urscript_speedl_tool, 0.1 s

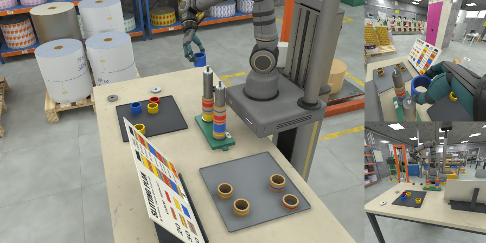R 36 541 1166, 49 78 -40, -63 0 -78, 42, tips 13 10 104, 18 65 105, 3 65 105. Base. Camera 1646, -3 59 81, 100 5 0

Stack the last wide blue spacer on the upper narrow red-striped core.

speedl(in_tool([0.033, -0.039, 0.036, 0.00, 0.00, 0.00]), a=5)
rq_move(169)
set_thumb([0.000, 0.000, 0.000])
set_index([0.000, 0.000, 0.000])
set_middle([0.000, 0.000, 0.000])
set_base([0.000, 0.000, 0.00])
